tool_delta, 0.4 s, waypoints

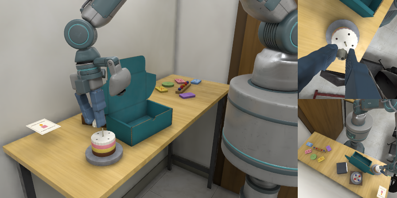R -142 309 593, 13 99 -9, 86 -16 -49, 22. Camera 434, 0 37 93, 100 -1 0

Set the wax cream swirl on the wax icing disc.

R514509505499500500494
